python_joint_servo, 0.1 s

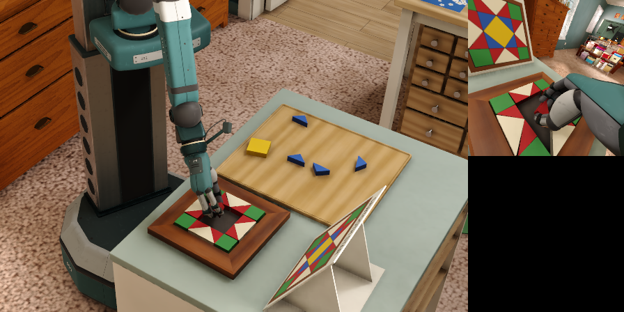R joints 10 44 113 -21 36, 643 -70 56, 27 31 -91, 79 -62 2, 25, tips 15 28 123, 24 67 125, 6 68 125. Torso joints 644. Base. Camera 1789 -756 1352, -64 41 -65, 51 86 4
arm.servo_j([0.174, 0.761, 1.973, -0.369, 0.635])
arm.gripper.move(0.025)
arm.move_thumb(0.015, 0.028, 0.123)
arm.move_index(0.024, 0.067, 0.125)
arm.move_middle(0.006, 0.068, 0.125)
torso.move(0.644)
base.move(0.000, 0.000, 0.000)

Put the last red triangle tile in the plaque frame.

arm.servo_j([0.173, 0.793, 1.964, -0.394, 0.635])
arm.gripper.move(0.010)
arm.move_thumb(0.016, 0.031, 0.122)
arm.move_index(0.023, 0.067, 0.124)
arm.move_middle(0.006, 0.065, 0.124)
